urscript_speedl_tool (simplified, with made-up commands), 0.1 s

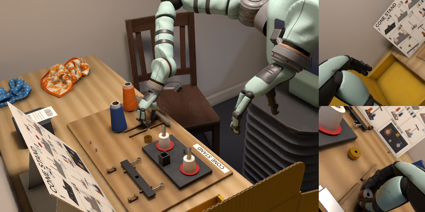R -86 716 1011, 0 100 0, -77 0 -64, 14, tips 12 25 105, 20 51 105, 6 53 105. L 161 388 538, 0 100 0, 89 0 46, 81, tips 13 10 103, 18 -89 104, 3 -90 105. Base. Camera 747, -3 54 84, 100 6 0

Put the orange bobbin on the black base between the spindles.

right: speedl(in_tool([0.058, -0.018, -0.083, 0.00, 0.00, 0.00]), a=5)
right: rq_move(254)
right: set_thumb([0.000, 0.000, 0.000])
right: set_index([0.000, 0.000, 0.000])
right: set_middle([0.000, 0.000, 0.000])
left: speedl(in_tool([0.000, 0.000, 0.000, 0.00, 0.00, 0.00]), a=5)
left: rq_move(0)
left: set_thumb([0.000, 0.000, 0.000])
left: set_index([0.000, 0.000, 0.000])
left: set_middle([0.000, 0.000, 0.000])
set_base([0.000, 0.000, 0.00])
